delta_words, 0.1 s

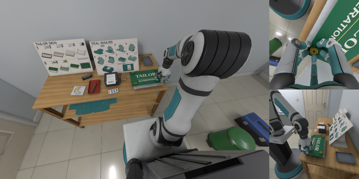R 235 600 524, 0 100 0, 23 0 97, 36, tips 0 -26 147, 25 -8 146, 15 21 146, -15 21 147, -24 -8 147. Base. Head -11 55. Camera 1468, 0 82 57, 100 0 0

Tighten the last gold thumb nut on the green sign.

R right 1 ccw 25 open 1t500500500i500500500m500501500r500500500l500500500 B500500500
